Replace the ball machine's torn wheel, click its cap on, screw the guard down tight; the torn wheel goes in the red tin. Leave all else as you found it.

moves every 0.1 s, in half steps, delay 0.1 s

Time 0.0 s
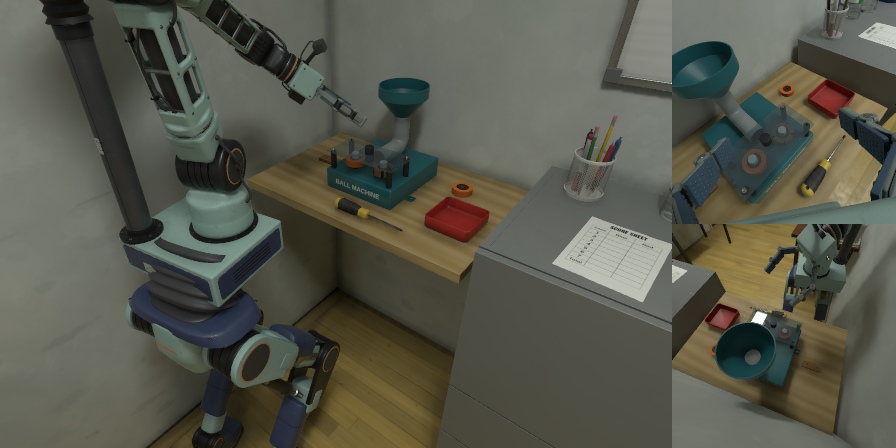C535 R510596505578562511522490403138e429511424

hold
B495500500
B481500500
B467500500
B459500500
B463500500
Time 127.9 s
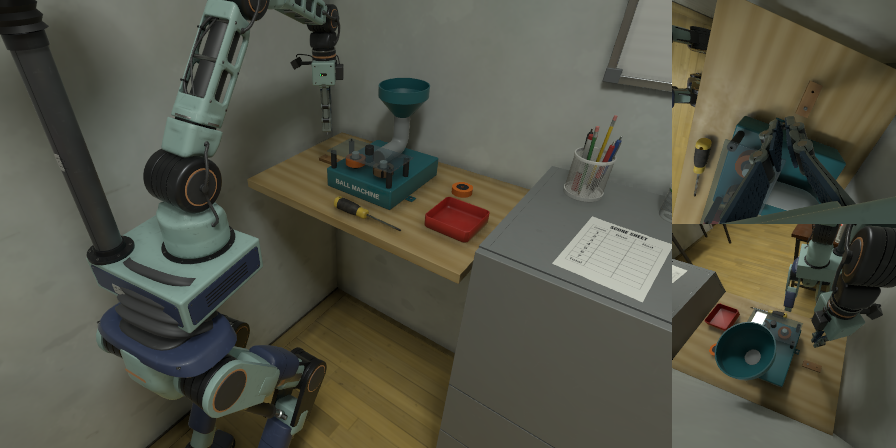C535 R490621553500600499505501600008e456526477

R497578558502496500500
R499568547502496500500
R501550529
R501534514
R503518505502500498500
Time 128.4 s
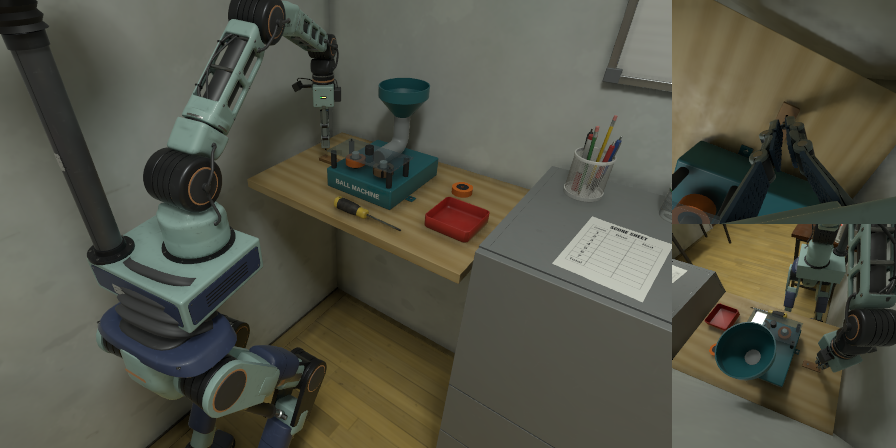C535 R488640567499600499500501600008e460539491

R502506502
hold
hold
hold
R500504498
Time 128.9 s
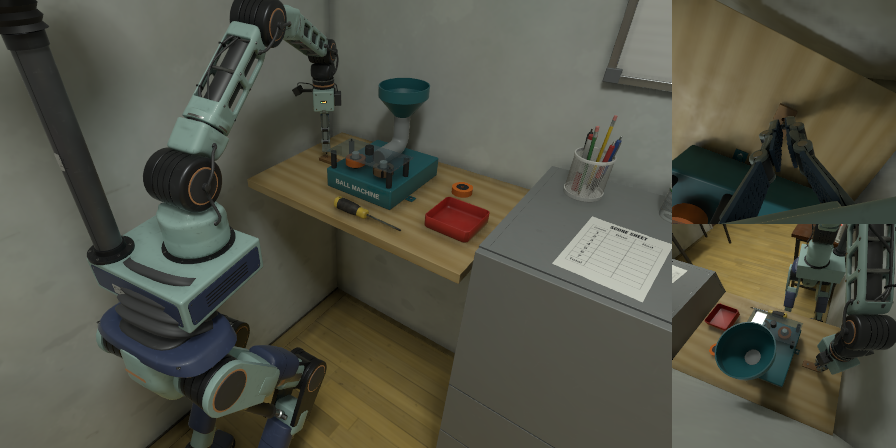C535 R489643568500600500500500600008e460540492

R500508498
R500512498
R500512500
R500512500
R498512500
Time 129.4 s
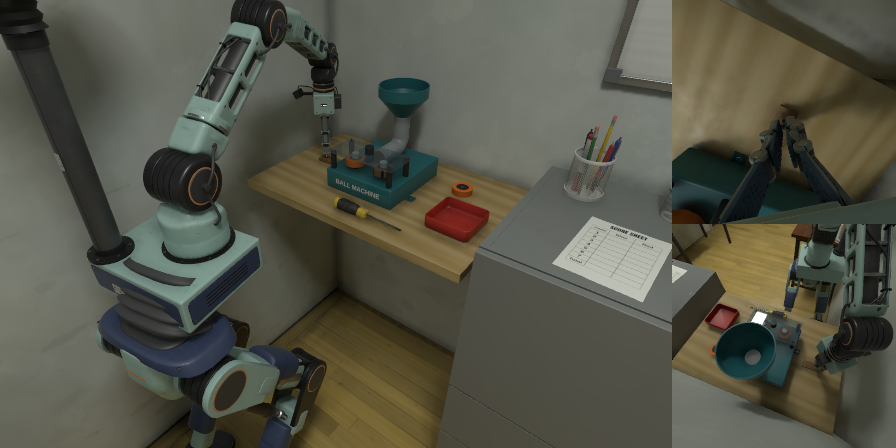C535 R489645568500600500500500600008e460540492

R498512500
R500510500
R500510500
R500510500
hold
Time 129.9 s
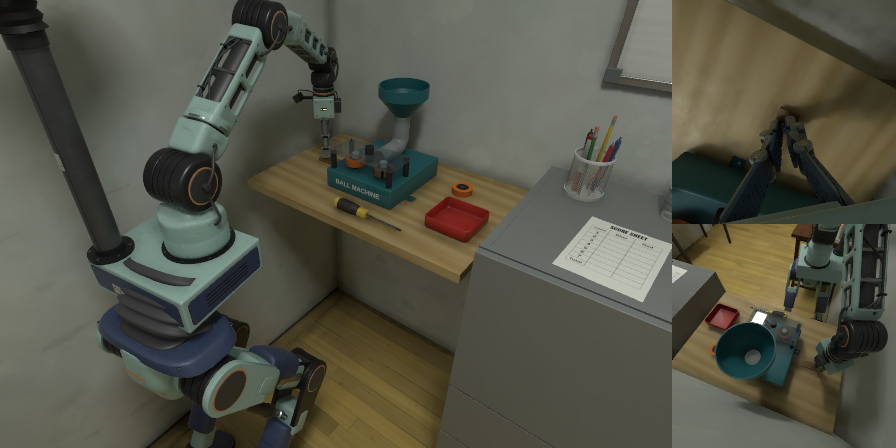C535 R488648568500600500500500600008e460541493

R500502500
hold
hold
R500500500500500500510
hold
hold
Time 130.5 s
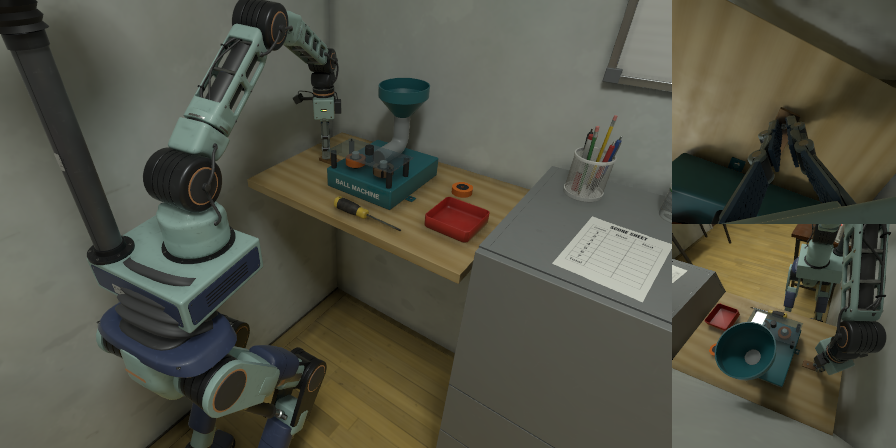C535 R488649568500600500500500600015e461542493

hold
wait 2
R500484500
R500468500500502502500
R506454491501508506500
R514446478502516513500
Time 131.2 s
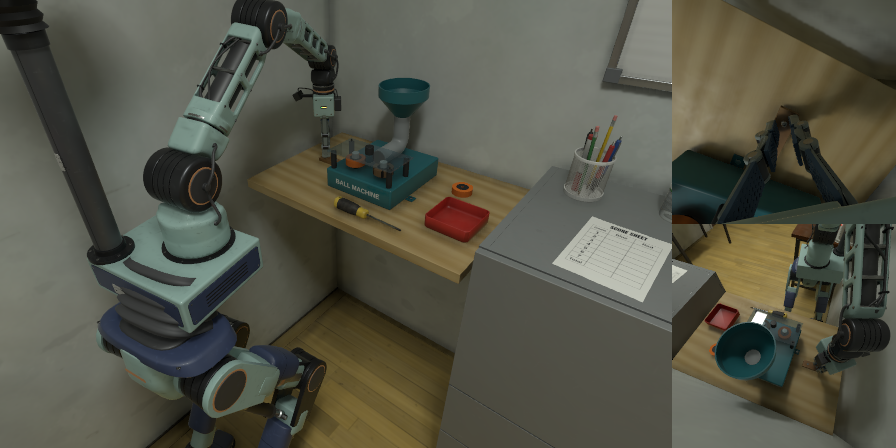C535 R488645568499600500501500600018e460540492

R521428465503526519500
R524410460504534523505
R527400456505536525500
R529400453507538528510
R537416442509540528500e527472432
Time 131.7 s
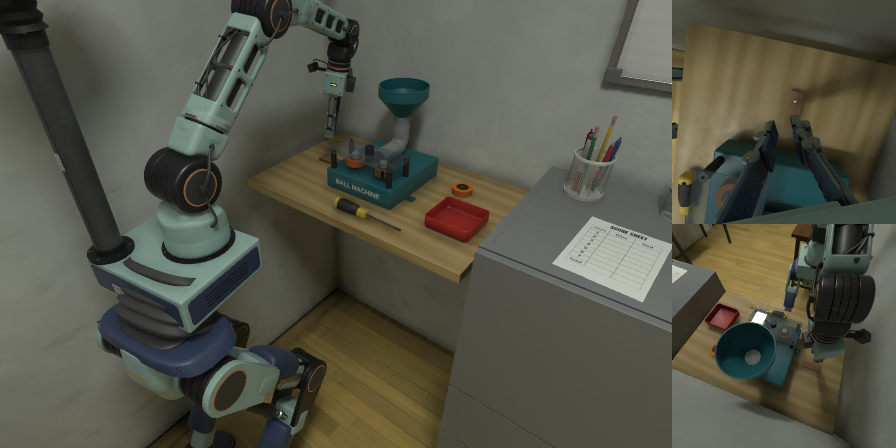C535 R494624559483598506526499597023e464533480

R546434427511542529507
R553464414513542529500
R556488409515540527507
R560500406518540524500
R560502406518540522500
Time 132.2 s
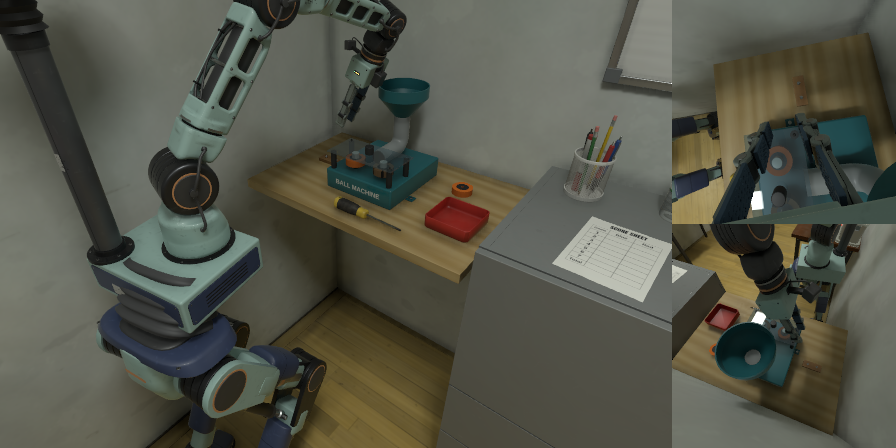C535 R507609539465589528561499580041e470525460

R555500415519538520500
R545502431517532515500
R531510453512524510500
R517516473509518508500
R506514489503510505500
